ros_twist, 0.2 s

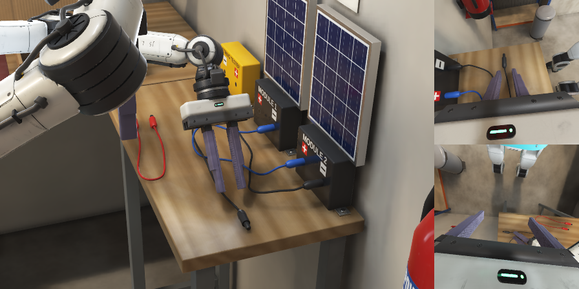R 373 3 285, 0 0 -100, 0 100 0, 128. L 580 94 49, 3 -59 -80, -100 -7 1, 30. Camera 260 -918 767, 24 83 -51, 96 -27 1

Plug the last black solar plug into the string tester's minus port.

right_twist: {linear: {x: 0.000, y: 0.000, z: 0.000}, angular: {x: 0.00, y: 0.00, z: 0.00}}
right_gripper: {position: 0.128}
left_twist: {linear: {x: 0.010, y: -0.038, z: 0.006}, angular: {x: -0.46, y: -0.02, z: -0.04}}
left_gripper: {position: 0.030}
